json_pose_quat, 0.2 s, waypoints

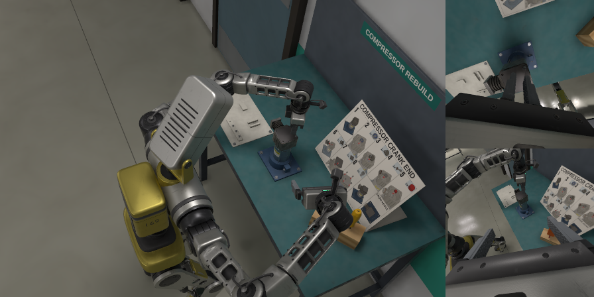R 394 -229 1252, 28 76 -59, 94 -34 0, 110. L 558 110 1034, 0 0 -100, -53 -85 0, 16. Base. Camera -154 -715 2343, 26 52 -81, 91 -41 3
{"right": {"position": [0.394, -0.229, 1.252], "rotation": [0.260, -0.730, -0.511, -0.373], "gripper": 0.110}, "left": {"position": [0.558, 0.110, 1.034], "rotation": [0.001, -0.961, 0.276, -0.001], "gripper": 0.016}, "base": [0.000, 0.000, 0.000]}

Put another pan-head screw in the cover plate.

{"right": {"position": [0.393, -0.228, 1.253]}, "left": {"position": [0.538, 0.149, 1.048], "rotation": [0.001, -0.941, 0.338, -0.001]}}
